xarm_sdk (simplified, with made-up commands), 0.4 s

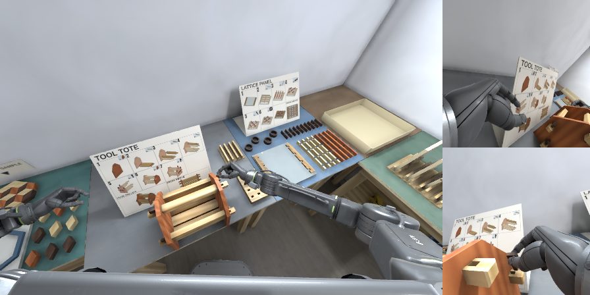R 456 14 157, -12 86 -49, 92 29 28, 0, tips 12 33 105, 14 48 106, 6 37 54, -8 34 49, -17 32 45. L 331 484 200, 7 -94 -32, -99 -11 9, 8, tips 12 -25 105, 13 -53 105, 5 -36 62, -8 -33 56, -18 -33 50. Base. Camera 129 4 737, 63 1 -78, 2 -100 0
right.set_servo_cartesian([456.4, 13.7, 157.2, 150.2, -55.7, 132.8])
right.set_gripper_position(0)
right.move_thumb(12.5, 33.5, 104.6)
right.move_index(14.3, 48.1, 105.9)
right.move_middle(5.6, 37.1, 54.2)
right.move_ring(-7.9, 33.9, 49.0)
right.move_little(-17.0, 32.4, 45.0)
left.set_servo_cartesian([331.2, 484.3, 199.9, 164.7, -70.3, -69.2])
left.set_gripper_position(80)
left.move_thumb(12.4, -24.7, 104.5)
left.move_index(12.7, -53.4, 105.2)
left.move_middle(5.0, -36.3, 62.3)
left.move_ring(-8.3, -33.4, 55.7)
left.move_little(-17.9, -32.8, 50.3)
base.move(0.0, 0.0, 0.0)

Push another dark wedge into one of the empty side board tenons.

right.set_servo_cartesian([452.4, 24.4, 158.2, 149.3, -56.0, 133.4])
right.move_thumb(13.8, 45.1, 100.3)
right.move_index(15.8, 37.0, 101.7)
right.move_middle(5.6, 37.1, 54.6)
right.move_ring(-8.1, 34.2, 49.4)
right.move_little(-16.6, 32.3, 45.2)
left.set_servo_cartesian([331.1, 484.3, 199.9, 164.7, -70.3, -69.2])
left.set_gripper_position(78)
left.move_thumb(12.0, -24.7, 104.0)
left.move_index(12.6, -53.3, 104.8)
left.move_ring(-8.3, -33.4, 55.0)
left.move_little(-17.7, -32.8, 50.4)
base.move(0.0, 0.1, 0.0)
